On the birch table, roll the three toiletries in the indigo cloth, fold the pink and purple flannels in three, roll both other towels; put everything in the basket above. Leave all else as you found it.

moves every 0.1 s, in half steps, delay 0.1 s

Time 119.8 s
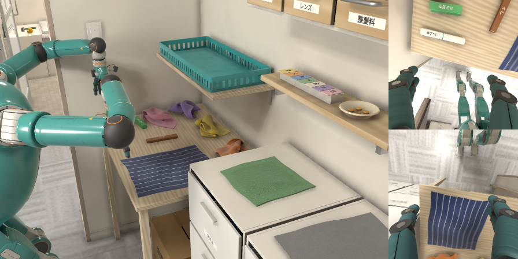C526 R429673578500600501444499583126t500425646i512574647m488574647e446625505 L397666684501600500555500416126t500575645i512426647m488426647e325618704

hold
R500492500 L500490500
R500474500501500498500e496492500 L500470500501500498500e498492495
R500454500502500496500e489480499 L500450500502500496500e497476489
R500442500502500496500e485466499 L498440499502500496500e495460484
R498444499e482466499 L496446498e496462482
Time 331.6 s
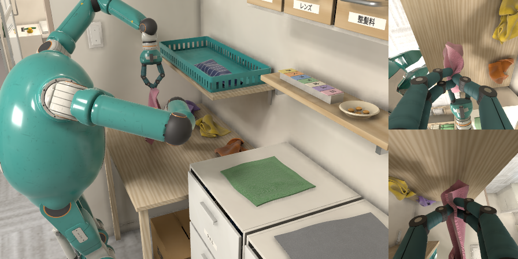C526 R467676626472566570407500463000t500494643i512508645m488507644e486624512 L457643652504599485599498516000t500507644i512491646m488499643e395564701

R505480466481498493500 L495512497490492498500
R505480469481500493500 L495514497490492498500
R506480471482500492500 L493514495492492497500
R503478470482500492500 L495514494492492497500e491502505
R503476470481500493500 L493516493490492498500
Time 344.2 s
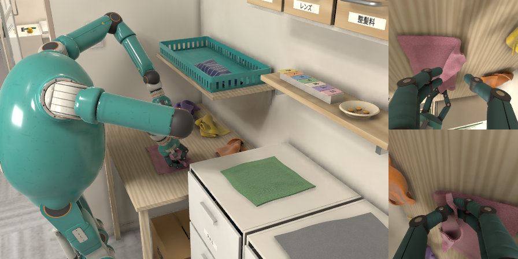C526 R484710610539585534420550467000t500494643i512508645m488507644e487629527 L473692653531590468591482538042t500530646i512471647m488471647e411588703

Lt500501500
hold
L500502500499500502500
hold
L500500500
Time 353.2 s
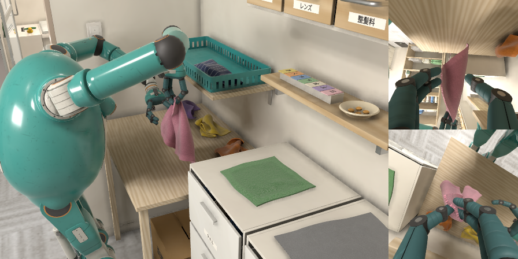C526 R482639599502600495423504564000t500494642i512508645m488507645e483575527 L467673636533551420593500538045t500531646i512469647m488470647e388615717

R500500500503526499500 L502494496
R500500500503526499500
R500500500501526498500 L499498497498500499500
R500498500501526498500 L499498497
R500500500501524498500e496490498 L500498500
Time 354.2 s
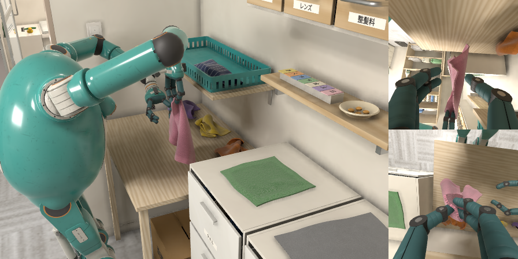C526 R482639599502600497447504584000t500495642i512507645m488507645e482573526 L467672635533550420592500538045t500531646i512469647m488470647e388615718

hold
hold
hold
hold
hold
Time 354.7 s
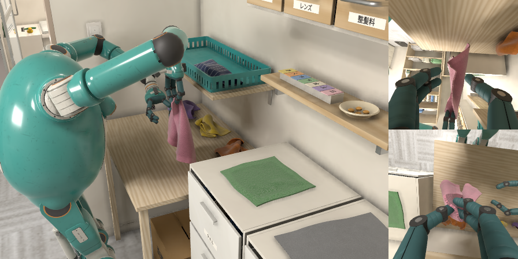C526 R482639599502600497446504584000t500495642i512507645m488507645e482573526 L467672635533550420592500538045t500531646i512469647m488470647e388615718

hold
hold
hold
hold
hold
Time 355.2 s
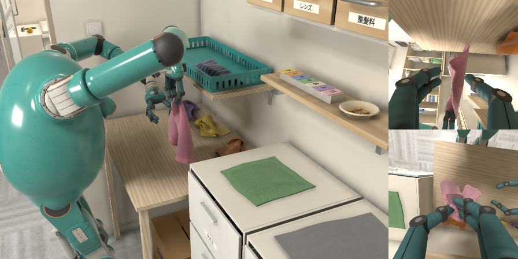C526 R482639599502600497446504584000t500495642i512507645m488507645e482573526 L467672635533550420592500538045t500531646i512469647m488470647e388615718

hold
hold
hold
hold
hold
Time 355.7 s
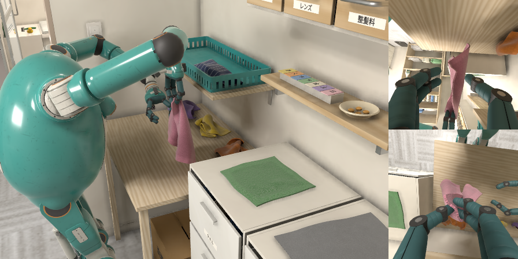C526 R482639599502600497446504584000t500495642i512507645m488507645e482573526 L467672635533550420592500538045t500531646i512469647m488470647e388615718

hold
hold
hold
hold
hold
hold
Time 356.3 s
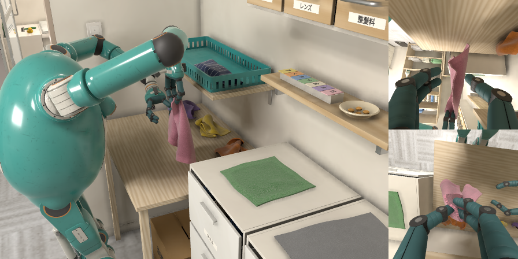C526 R482639599502600497446504584000t500495642i512507645m488507645e482573526 L467672635533550420592500538045t500531646i512469647m488470647e388615718

hold
hold
hold
L503500493502500501500
L507498486
L511496477502500501500
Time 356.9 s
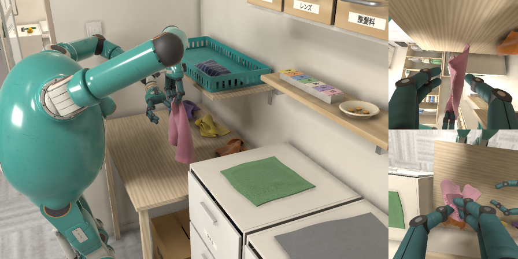C526 R482639599502600497446504584000t500495642i512507645m488507645e482573526 L468672633533551420592500538045t500531646i512469647m488470647e389614717

L515496469504500502500i500501500
L514496467504500502500
L513498468t500499500m500501500
L511502472502500501500t500495499i500503499m500504499
L510506474t500497500i500503500m500503500
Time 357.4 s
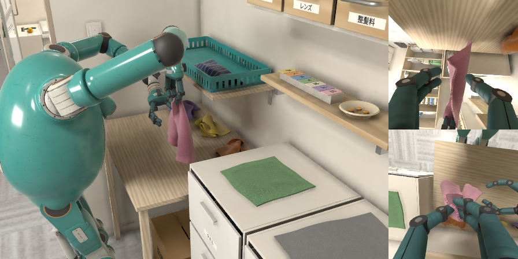C526 R482639599502600496446504584000t500495642i512507645m488507645e482573526 L471671625532553421592500538043t500530645i512470647m488470647e398612714

L510512474t500495499i500504499m500504499
L508514475t500499500i500502500m500502500
L505512480t500496499i500503499m500503499
L504508486t500501501i500501501m500501501
Lt500496500i500503500m500503500
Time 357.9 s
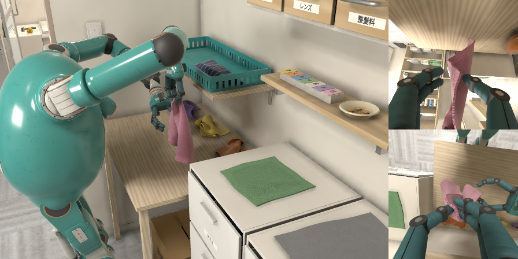C526 R482639599502600497446504584000t500495642i512507645m488507645e482573526 L473674619532553422592500538034t500525645i512474646m488474646e403613711

L501502498t500502501i500499501m500500501
Lt500499500i500502500m500502500
Lt500497499i500503499m500503499
Lt500497500i500503500m500503500
Lt500497500i500502500m500502500
Lt500492498i500506499m500506499
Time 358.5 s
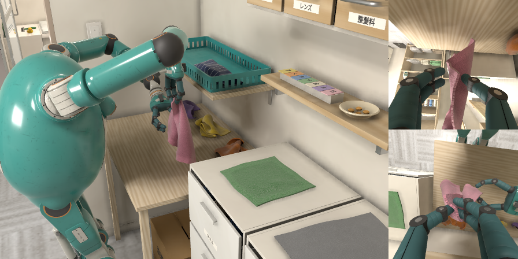C526 R482639599502600497446504584000t500495642i512507645m488507645e482573526 L473675619532553422592500538028t500523645i512477646m488478646e404613711

Lt500498500i500501500m500501500
Lt500494498i500505499m500505499
Lt500502501i500499501m500499501
Lt500496499i500504499m500504499
Lt500502502i500501501m500501501
Lt500497499i500503499m500503499
Lt500502501i500498501m500498501
Lt500496499i500503499m500503499
Lt500500501i500502501m500502501
Lt500497499i500503499m500503499
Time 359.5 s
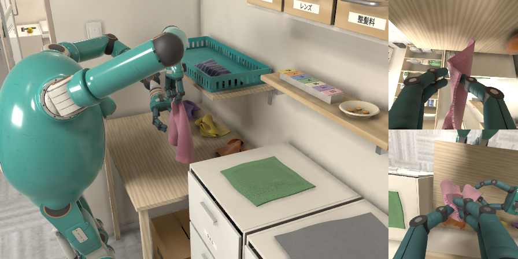C526 R482639599502600497446504584000t500495642i512507645m488507645e482573526 L473675619532553422592500538016t500516644i512483646m488484646e404613711

Lt500501501i500501501m500501501
Lt500497499i500502499m500502499
Lt500499501i500502501m500502501
Lt500497499i500502499m500502499
Lt500492497i500506498m500506498
Lt500499500i500501500m500501500
Lt500495499i500504499m500504499
Lt500492497i500507498m500507498
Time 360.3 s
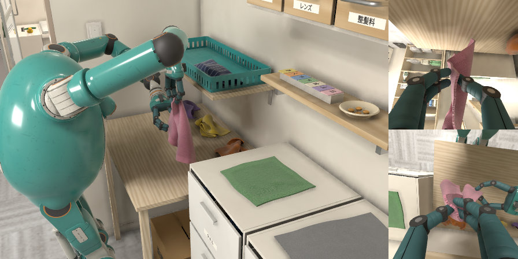C526 R482639599502600497446504584000t500495642i512507645m488507645e482573526 L473675619532553422592500538006t500511643i512488645m488488645e404613711

Lt500489495i500510496m500510496
Lt500491496
Lt500492496i500507497m500507497
hold
Li500507498m500507498
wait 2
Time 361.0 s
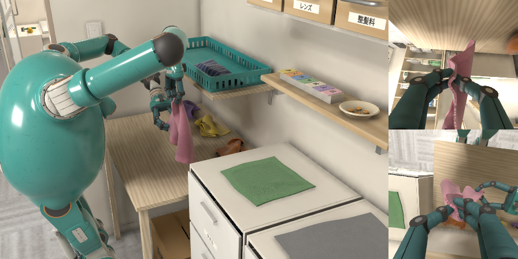C526 R482639599502600497446504584000t500495642i512507645m488507645e482573526 L473675619532553422592500538000t500507642i512493644m488493644e404613711

Lt500491496i500507497m500507497
hold
hold
Li500508497m500508497
hold
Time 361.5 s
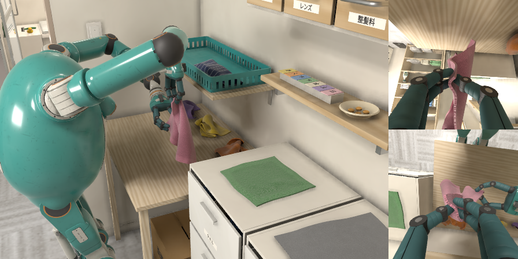C526 R482639599502600497446504584000t500495642i512507645m488507645e482573526 L473675619532553422592500538000t500507642i512493645m488493644e404613711

Lt500490496
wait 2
R498500499502494501500 L499498502504500502500
R498500499502486501500 L496496505507500503500t500490495i500509496m500509496
R495502497503480499500 L491494509512500503500
R493504497503476499500 L485492513514500504500
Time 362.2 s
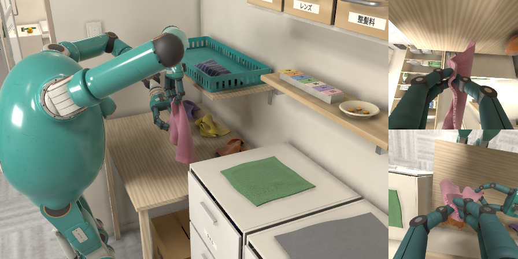C526 R482639598502600498441503580000t500495642i512507645m488507645e482574525 L472674620531557424592500538000t500507643i512493645m488493645e405607710

R491504496502476501500 L483488516513500506500
R489506495502478501500 L482488520513500506500
R489506495504478500500 L481488517511500505500
R491504496504478500500 L481488517511502505500
R491506496502478501500 L482490516513502506500
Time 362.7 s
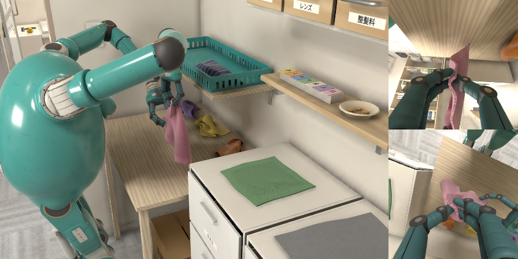C526 R479640597502600501424501565000t500495642i512508645m488507645e483575522 L467671624529566431592500538000t500507643i512493645m488493645e403594709

R491506496502478501500 L484490515514500504500
R491506496503478499500e499500493 L485488513514500504500
R490506498503478499500e499500493 L485486513513500506500e501452485
R490506498502478501500e501504494 L485488513511500505500e499456484
R492508498502478501500e501506494 L487488514511500505500e496460485
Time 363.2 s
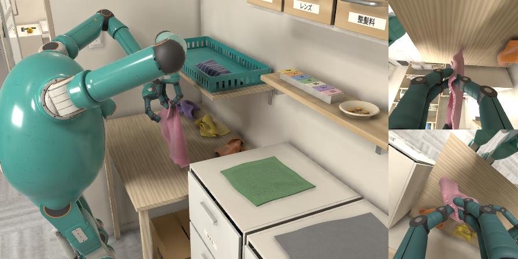C526 R477642596502600504412500548000t500495642i512508645m488507645e483577520 L463668629525575439592500538000t500507643i512493645m488493645e402581706

R492508498504476500500 L486488511513500506500e496462485
R492508498504476500500 L486488511513500506500e496464485
R492508498502478501500 L486488511513500506500
R491508500502478501500 L486486511513502506500
R489510499503478499500 L486486511512502503500
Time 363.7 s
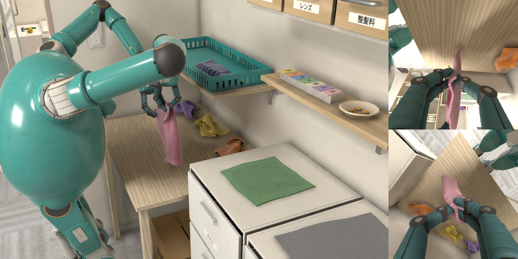C526 R474644596501600507404499527000t500494642i512508645m488507645e483579518 L459665632521583449592500538000t500507643i512493645m488493645e401571702

R489508499503478499500 L486486511512500503500
R489508499502478501500 L486486511513500506500
R491510500502478501500 L487486509513500506500
R491510500504478500500 L487486509513500506500
R490510502504478500500 L489486510513500506500
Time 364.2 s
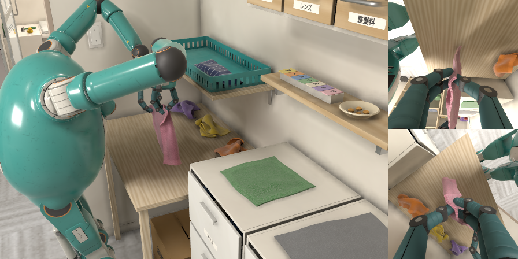C526 R472647596499600509400499508000t500494642i512508645m488507645e484581517 L455662635518589457592500538000t500507643i512493645m488493645e399565699

R488510501503478499500 L487484509511500505500
R488512503502476501500 L486484511512500503500
R488512503502476501500 L486482511514500504500e486482496
R488514503503478499500 L484480510513500506500e488488497
R487514505503478499500e503504504 L485480508513500506500e490484493
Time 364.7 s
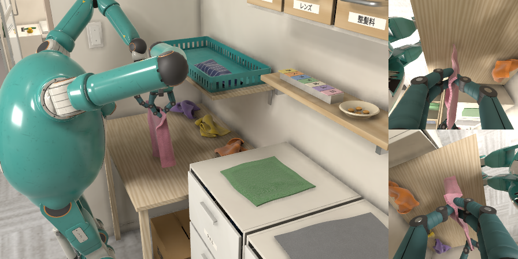C526 R468650597497599511401499484000t500494642i512508645m488507645e485585517 L451657639513594469592500538000t500507643i512493645m488493645e396558695

R487510505502478501500e501502503 L486482507511500505500e491480487
R488510501502478501500e502506501 L488486506511500505500e498484486
R493508501504478500500 L493490506513500506500e504488486
R497506501502484501500 L496496503509500504500e505496494
R500500500500492500500 L500498500
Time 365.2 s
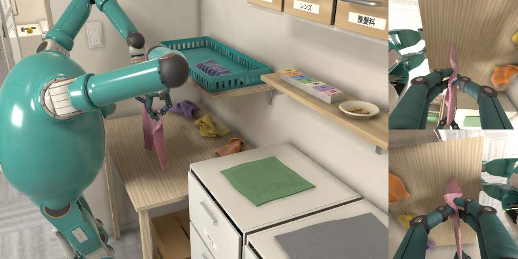C526 R465653597495599513407500464000t500494642i512508645m488507645e486586517 L448653641508598480592500538000t500507643i512493645m488493645e396554692

hold
hold
L500500500
hold
hold
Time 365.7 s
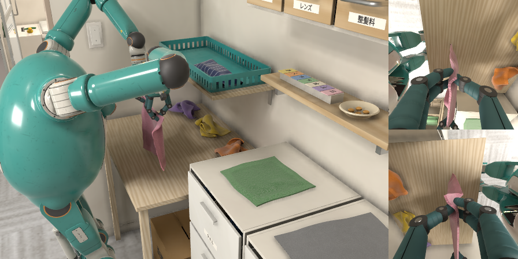C526 R465653597494599513408500462000t500494642i512508645m488507645e485586517 L448653641508598481592500538000t500507643i512493645m488493645e396554692

hold
hold
hold
hold
hold
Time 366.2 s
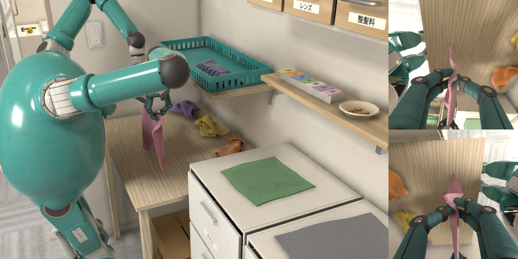C526 R465653597494599513408500462000t500494642i512508645m488507645e485586517 L448653641508598481592500538000t500507643i512493645m488493645e396554692

hold
hold
hold
hold
hold
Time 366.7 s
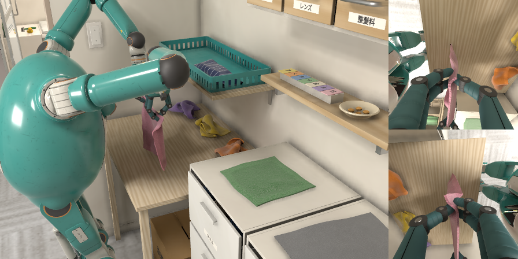C526 R465653597494599513408500462000t500494642i512508645m488507645e485586517 L448653641508598481592500538000t500507643i512493645m488493645e396554692

hold
hold
hold
hold
hold
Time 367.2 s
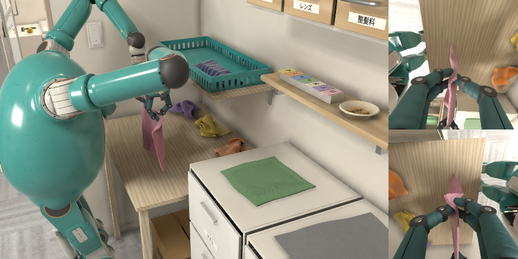C526 R465653597494599513408500462000t500494642i512508645m488507645e485586517 L448653641508598481592500538000t500507643i512493645m488493645e396554692

hold
R497506501 L496506498502502501500
R494514499 L493514497
R491522496498502499500 L491522496504500502500
R491528496 L489528495e518508495
R490532498498500499500 L490532493504500502500e521516503
R492532498 L495530497
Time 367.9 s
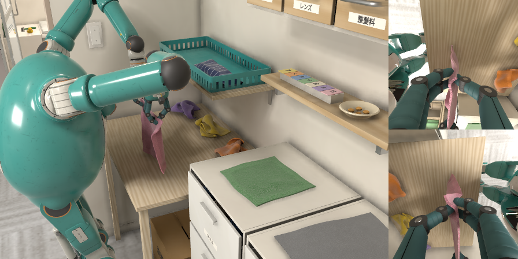C526 R463658597495599512407500463000t500494642i512508645m488507645e487589519 L445658640507598483593500538000t500507643i512493645m488493645e400556691

R500528500 L500528500
R505524503 L504524502
R510524502 L509524504
R514526504 L514526507
R518528509 L519528507
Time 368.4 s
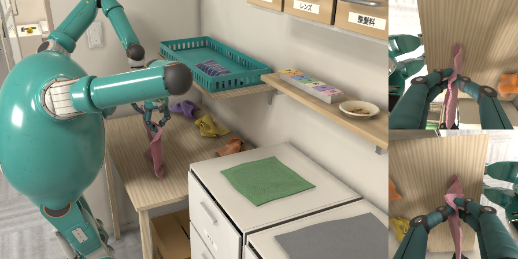C526 R464666597495599512407500462000t500494642i512508645m488507645e488593520 L446666640506598484593500538000t500507643i512493645m488493645e405559691

R523532508 L521532508
R528534511 L528534511
R530536512 L532536513
R533536514e503516512 L533536514501500498500
R536538513501500498500 L535538514
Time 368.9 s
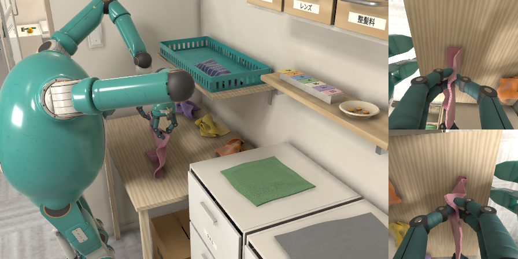C526 R471675600495599511407500462000t500494642i512508645m488507645e489599523 L454675643506598484593500538000t500507643i512493645m488493645e412567690

R537538515502500496500 L537538515501500498500
R539540516502500496500 L539540516502500496500
R543538516502500496500 L542538518503500495500
R543538516503500495500 L544538519503500495500
R541536515503500495500 L542536518
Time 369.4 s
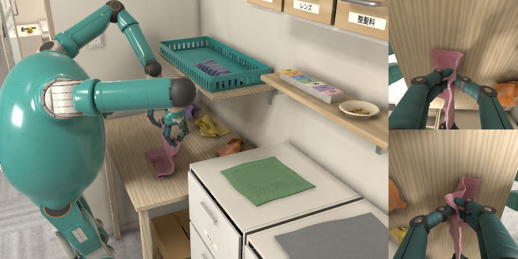C526 R483686605498599513407503462000t500494642i512508645m488507645e490606526 L465686648509598485593497537000t500507643i512493645m488493645e420576690

R539534516503500495500 L539534516502500496500
R537532515501500494500 L537532515503500495500
R535532514503500495500 L535532514503500493500
R535530514503500495500 L535532514503500493500
R533530514503500495500 L533530515503498495500
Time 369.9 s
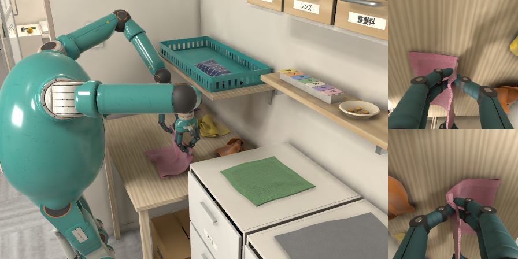C526 R494695609502599515408508463000t500494642i512508645m488507645e490612531 L476695652513598487593492537000t500507643i512493645m488493645e425585688

R532528513503500495500 L532526513501500494500
R528524511503500495500e499508515 L528522511501500494500
R519516507503500495500e499504511 L518518509503500495500
R513508506503500495500 L513510506503500495500
R505506503502500496500 L505504503
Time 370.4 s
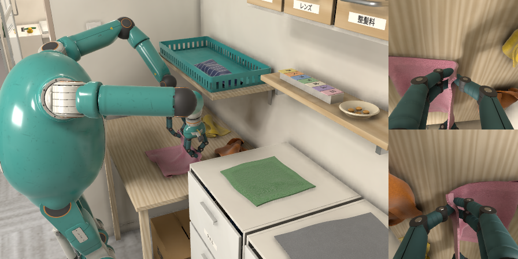C526 R500701612507598516408512463000t500494642i512508645m488507645e490615533 L483701655518598489592488537000t500507643i512493645m488493645e427591687

hold
L500502500
hold
hold
hold
R504502500500500496500 L504502502502500496500
